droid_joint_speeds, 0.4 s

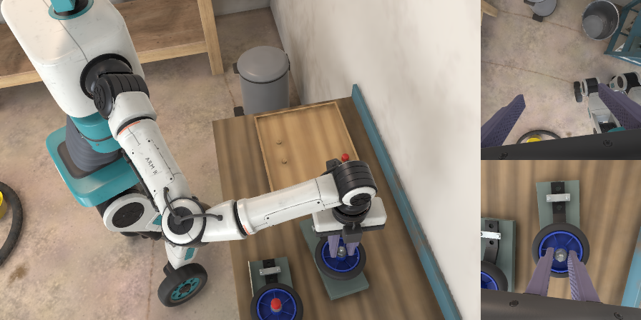R joints -31 72 52 77 -110 105 93, 270 -691 107, 0 0 -100, 86 -51 0, 25. L joints -7 120 25 126 -57 85 -137, 319 315 253, 0 0 -100, 0 -100 0, 128. Torso joints 324. Base. Camera -67 -951 994, 27 53 -80, 81 -57 -10

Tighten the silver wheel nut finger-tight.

[-0.20, 0.03, 0.11, 0.02, 0.09, -0.07, -2.00, 0.80, 0.00, 0.00, 0.00, 0.00, 0.00, 0.00, 0.00, 0.00, 0.001, 0.000, 0.000, 0.000]
